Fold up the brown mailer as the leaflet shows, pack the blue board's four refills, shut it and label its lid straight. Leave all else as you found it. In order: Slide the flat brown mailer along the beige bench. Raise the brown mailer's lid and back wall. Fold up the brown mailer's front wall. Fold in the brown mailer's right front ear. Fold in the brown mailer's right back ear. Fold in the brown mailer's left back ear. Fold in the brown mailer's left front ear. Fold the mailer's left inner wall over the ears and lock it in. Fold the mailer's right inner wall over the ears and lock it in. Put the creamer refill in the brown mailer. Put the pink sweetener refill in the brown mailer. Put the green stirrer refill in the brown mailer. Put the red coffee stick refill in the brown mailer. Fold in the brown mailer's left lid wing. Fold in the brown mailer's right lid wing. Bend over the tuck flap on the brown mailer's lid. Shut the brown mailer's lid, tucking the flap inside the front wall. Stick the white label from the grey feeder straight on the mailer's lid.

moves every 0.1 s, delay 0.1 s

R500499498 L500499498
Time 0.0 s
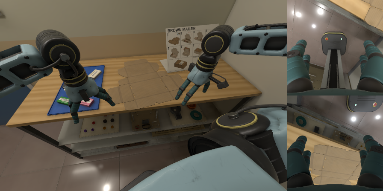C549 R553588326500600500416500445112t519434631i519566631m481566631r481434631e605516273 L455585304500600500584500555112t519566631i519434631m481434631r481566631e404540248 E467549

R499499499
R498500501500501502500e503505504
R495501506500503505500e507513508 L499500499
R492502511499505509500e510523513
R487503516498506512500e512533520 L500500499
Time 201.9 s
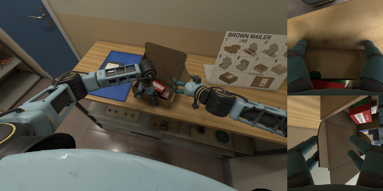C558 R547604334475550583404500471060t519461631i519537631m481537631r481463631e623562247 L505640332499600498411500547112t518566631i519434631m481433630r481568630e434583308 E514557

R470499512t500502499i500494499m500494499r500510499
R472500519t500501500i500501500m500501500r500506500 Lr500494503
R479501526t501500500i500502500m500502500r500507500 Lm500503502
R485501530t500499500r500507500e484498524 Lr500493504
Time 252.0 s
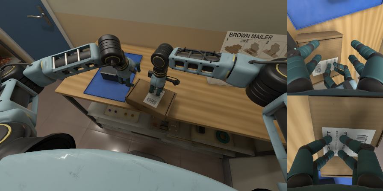C558 R519619329502600503457503410014t519487631i519516631m481513631r481490630e580550285 L487602340519591537541458581063t519540631i519460631m481461631r481539631e404567299 E514557

R494506484r500498501
R497508491
R499503495
R499495494
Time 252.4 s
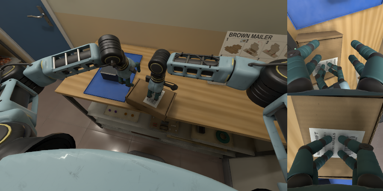C558 R516621325502600503458503409011t519486631i519514631m481513631r481487631e581551285 L487602340519591537541458581063t519540631i519460631m481461631r481539631e404567299 E514557

R495494488r500499500e501494499
R492496482e500495500
R492501480e500499500
R494505483e500503500
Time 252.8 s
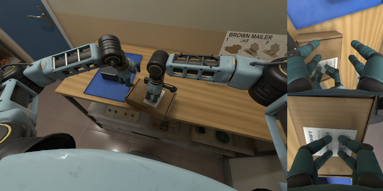C558 R514620320501600503458503409011t519486631i519514631m481513631r481487631e581549285 L487603340519591537541458581063t519540631i519460631m481461631r481539631e404567299 E514557

R497508490e498503500
R499509496
L501499499
hold
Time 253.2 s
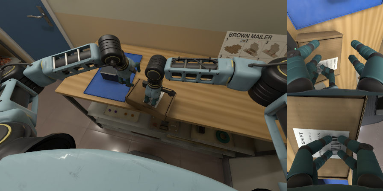C558 R513621318501600503458503410011t519486631i519513631m481513631r481486631e580550286 L487602340519591537541458581063t519540631i519460631m481461631r481539631e404567300 E514557

hold
R500503499t500499501i500502501m500503501r500499501
R501500499t500495501i500506501m500507501r500495501
R505493499t500494501i500507501m500509501r500494501
R511487499t500492500i500509500m500509500r500492500
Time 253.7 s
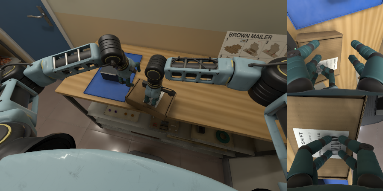C558 R513621317502600503458503409015t519484631i519516631m481516631r481485631e580549285 L487602340519591537541458581063t519540631i519460631m481461631r481539631e405567300 E514557

R521480498t500492500i500507500m500508500r500492500
R530477497t500496500m500504500r500495500
R536476498t500494500i500506500m500506500r500493500
R537477498i500505500
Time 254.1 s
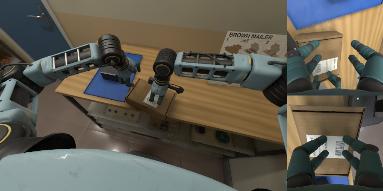C558 R521614317501600503458503409031t519476632i519524631m481524631r481477631e587547283 L487602340519591537541458581063t519540631i519460631m481461631r481539631e405567299 E514557

R536478495t500493500i500508500m500507500r500492500
R534479490t500496500i500505500m500504500r500495500e527488482
R532481482t500492500i500508500m500508500r500492500
R531483475t500495500i500505500m500505500r500495500
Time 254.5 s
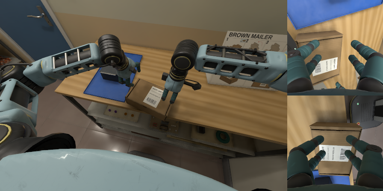C558 R533606315501600503458503409045t519469631i519531631m481530631r481469631e598543277 L487602340519591537541458581063t519540631i519460631m481461631r481539631e404567299 E514557

R529485470t500492500i500508500m500509500r500492500
R528486470
R524488475
R518491480
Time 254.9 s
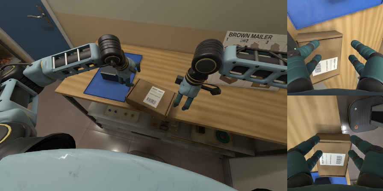C558 R544601306501600503458503409061t519461632i519538632m481539631r481462631e608540268 L487602340519591537541458581063t519540631i519460631m481461631r481539631e404567300 E514557

R510495488
R504498494
hold
hold
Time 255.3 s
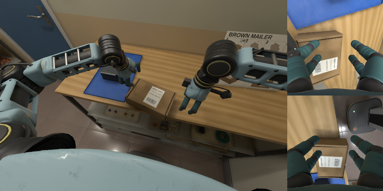C558 R547599302501600503458503409063t519460632i519539631m481540631r481461631e613540262 L487602340519591537541458581063t519540631i519460631m481461631r481539631e404567300 E514557

hold
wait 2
R499500499
hold
hold
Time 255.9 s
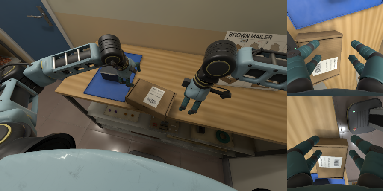C558 R547599302501600502458503409063t519460632i519539631m481540631r481461631e613540263 L487602340519591537541458581063t519540631i519460631m481461631r481539631e404567300 E514557

hold
R491505507500501500500
R481512515e481501521
R472518523500501500500
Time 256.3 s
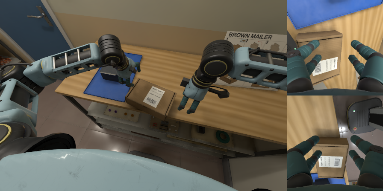C558 R545600304501600502457503410063t519460632i519539631m481540631r481461631e612540264 L487602340519591537541458581063t519540631i519460631m481461631r481539631e404567300 E514557

R467520527500501500500
R464521529
R464522528501502500500
R462521526
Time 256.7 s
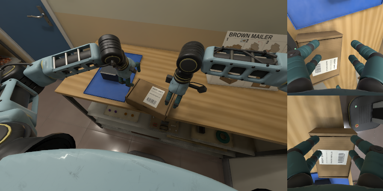C558 R534608313502600501456502410063t519460632i519539631m481540631r481461631e601542274 L487602340519591537541458581063t519540631i519460631m481461631r481539631e405567299 E514557

R461520524
R462519522e459511520
R466519518e464511515
R477520511e476511509
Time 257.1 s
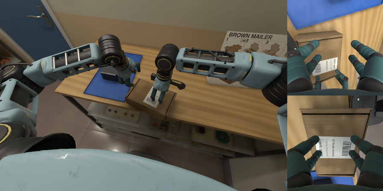C558 R520615322502600501455502411063t519460632i519539631m481540631r481461631e586547283 L487602340519591537541458581063t519540631i519460631m481461631r481539631e405567299 E514557

R489520504e487510504
R498516500
R501511499
R502507503
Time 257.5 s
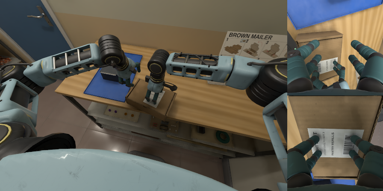C558 R516621324502600503455503411063t519460631i519539631m481540631r481461631e580550286 L487602340519591537541458581063t519540631i519460631m481461631r481539631e405567300 E514557

R504507509i500501500r500499500
R505507517t500499500
R507507523m500499500
R508507526m500497500r500497500
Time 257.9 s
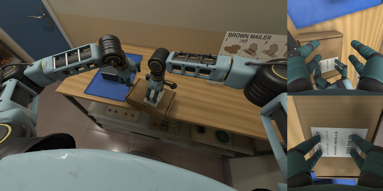C558 R517621329502600503455503411063t519463631i519542631m481543631r481462631e579551287 L487602341519591537541458581063t519540631i519460631m481461631r481539631e405568301 E514557

R508507526t500496500i500498500m500496500
R508507526i500496500m500495500
R509507525i500495500m500494500r500495501
R508506522t500499500i500492500r500499500
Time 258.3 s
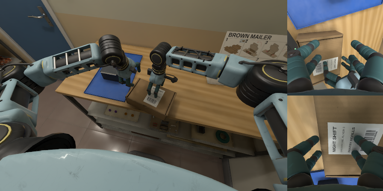C558 R519621337501600501455501411071t519460631i519546630m481546630r481460631e576553288 L487602341519591537541458581063t519540631i519460631m481461631r481539631e405568301 E514557

R507505518t500501500i500490500m500489501
R505502512i500488501m500487501r500501500
R504498506t500497500i500492501m500490501r500497500
R508491499t500497500i500493501m500490501
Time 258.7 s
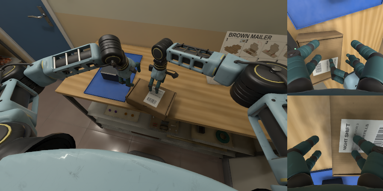C558 R520621342500600500455500411067t519460631i519543631m481544631r481460631e572554288 L487602340519591537541458581063t519540631i519460631m481461631r481539631e405567300 E514557

R513484492t500494500i500500501m500497501r500494500e518486497
R522476484i500506500m500504500e529483493
R528473478i500508500m500508500r500496500e536483489 L501499497501500500500
R533474475t500496500i500509500m500510500r500495500e540484485
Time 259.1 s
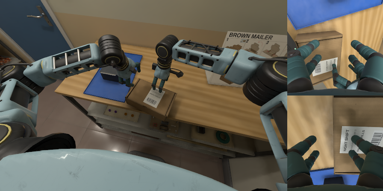C558 R525615339502600502455503411072t519454631i519542631m481540631r481454631e578550286 L487602340519591537541458581063t519540631i519460631m481461631r481539631e405567299 E514557

R534475475t500496500i500507500m500509500e537485484
R534478473t500495500i500506500m500507500r500495500e537487481
R534480472t500495500i500506500m500507500r500494500e538489477
R535481470t500496500e536492476
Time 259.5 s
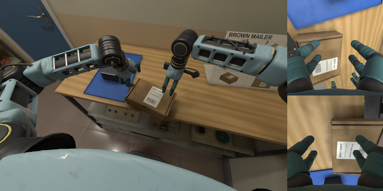C558 R537607330502600503455504411085t519449631i519550632m481550632r481449631e592544280 L487603340519591538541458581063t519540631i519460631m481461631r481539631e404567299 E514557

R534483470r500497500e534492474
R529485474
R522489480
R513493488 L500499499
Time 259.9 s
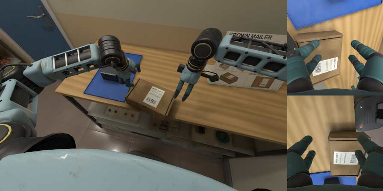C558 R548601321502600503455504411092t519446631i519554632m481554632r481446631e605541271 L487602340519591538541458581063t519540631i519460631m481461631r481539631e404567299 E514557

hold
hold
hold
R494502492501500499500t500503500i500498500m500497500r500503500
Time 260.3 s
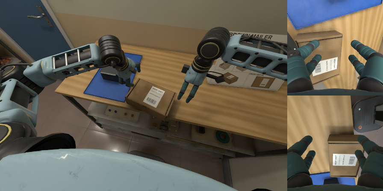C558 R550600319502600503455503411092t519446631i519554632m481554632r481446631e608541268 L487602340519591538541458581063t519540631i519460631m481461631r481539631e404567299 E514557

R486505485502500499500t500505501i500493501m500493501r500508501
R476509475504500498500t500504500i500497500m500497500r500504500
R469511469506500497500t500504499i500497499m500497499r500504499
R465513464506500497500t500503499i500498499m500498499r500503499
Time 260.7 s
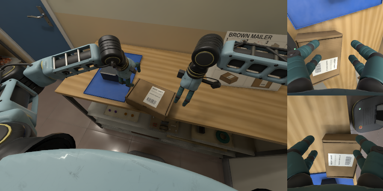C558 R545603313504600506455507411083t519450631i519550632m481550632r481451632e607541269 L487602340519591538541458581063t519540631i519460631m481461631r481539631e404567299 E514557

R464513463506500497500t500505500i500497500m500492500r500504500e483497514
R464514463506500497500t500506500i500496500m500496500r500505500
R464514463506500497500t500506500i500495500m500496500r500505500
R464515464506499498500t500504500m500496500r500505500
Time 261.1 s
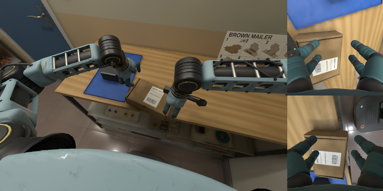C558 R532607301508599514455517412074t519457631i519546631m481545631r481455631e602540274 L487602340519591538541458581063t519540631i519460631m481461631r481539631e404567300 E514557

R463515467505499498500i500496500m500496500r500504500
R460517476504500498500t500504500i500496500m500496500r500505500
R457520484t500508500i500489500m500490500r500511500
R456523491t499500500i500498500m500499500r500501500
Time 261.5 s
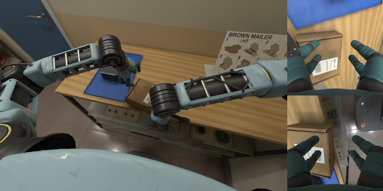C558 R518613291512597521456524413064t519461631i519541631m481540631r481461631e588541282 L487602340519591538541458581063t519540631i519460631m481461631r481539631e404567300 E514557

R459525495t500497500r500498500
R467532499
R477537503
R488536509e484516503
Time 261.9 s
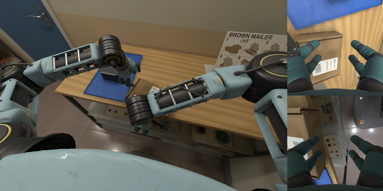C558 R504624289512597520456524413063t519460631i519540631m481539631r481461631e572548287 L487602340519591538541458581063t519540631i519460631m481461631r481539631e405567299 E514557

R497530514r500499500 Le499499500
R505520518
R510510520
R512504522
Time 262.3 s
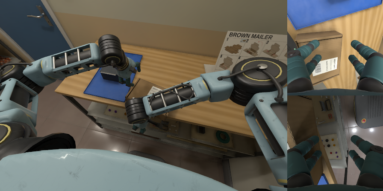C558 R503634294512597520456523413064t519460631i519540631m481540631r481461631e567552288 L487602340519591538541458581063t519540631i519460631m481461631r481539631e405567300 E514557

R513501522
R513500523
R513499523
R513499523r500498500
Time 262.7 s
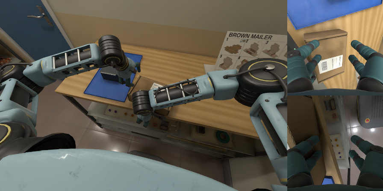C558 R507634303511597521456523413064t519460631i519540631m481540631r481462631e571552288 L487602340519591538541458581063t519540631i519460631m481461631r481539631e405567300 E514557

R513499522r500497500
R511499519
R509499513
R504497503r500496500
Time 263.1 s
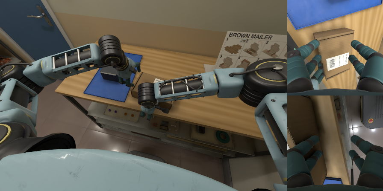C558 R511634311511597520456523413064t519460631i519540631m481540631r481462631e574552287 L487602340519591538541458581063t519540631i519460631m481461631r481539631e404567300 E514557

R500494494
R497487485
R498480481r500500499
R504470480r500501500
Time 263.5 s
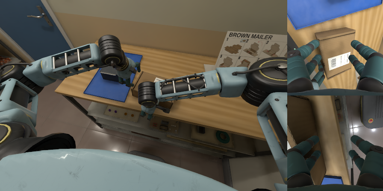C558 R511631308511597521456524413064t519460631i519540631m481540631r481458631e575551287 L487602340519591538541458581063t519540631i519460631m481461631r481539631e404567299 E514557

R512463482t500496500i500504500m500504500r500498500
R519459484
R525461485t500495500i500506500m500506500r500495500
R532466486t500494500i500507500m500507500r500493500
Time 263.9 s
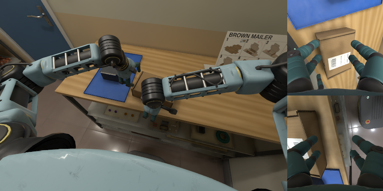C558 R515618303511597521456524413070t519457631i519543631m481543631r481457631e581544285 L487602340519591538541458581063t519540631i519460631m481461631r481539631e404567299 E514557

R539472487t500495500
R544477487t500491500i500509500m500509500r500491500
R544479487e542487471
R538483488e534489473
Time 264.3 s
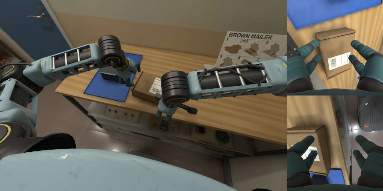C558 R529608298511597521456524413087t519448631i519551632m481551632r481449631e595538278 L487602340519591538541458581063t519540631i519460631m481461631r481539631e404567299 E514557

R529487491
R517493494
hold
R502499499
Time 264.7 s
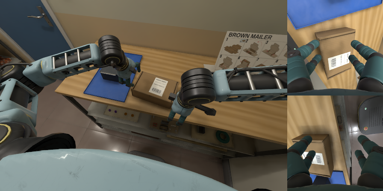C558 R538604296511597521456524413093t519445631i519554631m481554632r481446631e605535270 L487602340519591538541458581063t519540631i519460631m481461631r481539631e404567300 E514557

hold
hold
hold
hold
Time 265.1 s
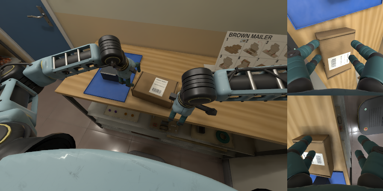C558 R538604296511597521456523413093t519445631i519554631m481554632r481446631e605535269 L487602340519591538541458581063t519540631i519460631m481461631r481539631e404567300 E514557

hold
hold
hold
hold
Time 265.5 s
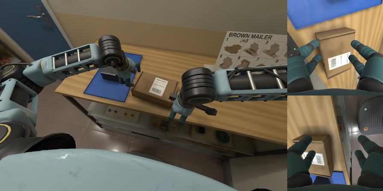C558 R538604296511597521456523413093t519445631i519554631m481554632r481446631e605535269 L487602340519591538541458581063t519540631i519460631m481461631r481539631e404567300 E514557

hold
hold
hold
hold
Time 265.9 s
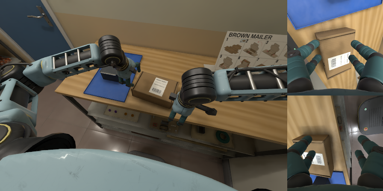C558 R538604296511597521456523413093t519445631i519554631m481554632r481446631e605535269 L487602340519591538541458581063t519540631i519460631m481461631r481539631e404567300 E514557

done
